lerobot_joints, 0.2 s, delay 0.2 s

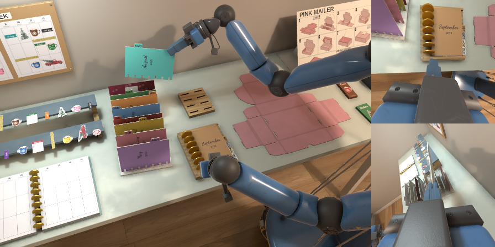R joints 38 38 94 39 -85 -11, 673 -504 283, 85 13 -52, -5 -95 -32, 1. L joints -22 33 81 31 -97 -56, 579 -113 100, 3 -57 -82, -100 -5 0, 0. Torso joints 588. Base. Camera 759 470 1035, -10 -64 -77, -99 12 3
{"right_j1.pos": 38.1, "right_j2.pos": 38.4, "right_j3.pos": 94.1, "right_j4.pos": 38.8, "right_j5.pos": -85.3, "right_j6.pos": -10.7, "right_grip.pos": 1, "left_j1.pos": -22.2, "left_j2.pos": 32.8, "left_j3.pos": 81.5, "left_j4.pos": 31.3, "left_j5.pos": -96.9, "left_j6.pos": -56.3, "left_grip.pos": 0, "t1.pos": 588.3, "forward.pos": 0.0, "left.pos": 0.0, "turn_left.pos": 0.0}

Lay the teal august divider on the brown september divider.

{"right_j1.pos": 33.1, "right_j2.pos": 20.9, "right_j3.pos": 115.6, "right_j4.pos": 30.4, "right_j5.pos": -75.6, "right_j6.pos": 8.6, "right_grip.pos": 0, "left_j1.pos": -22.2, "left_j2.pos": 32.8, "left_j3.pos": 81.5, "left_j4.pos": 31.3, "left_j5.pos": -96.9, "left_j6.pos": -56.2, "left_grip.pos": 0, "t1.pos": 588.3, "forward.pos": -0.2, "left.pos": 0.0, "turn_left.pos": 0.0}
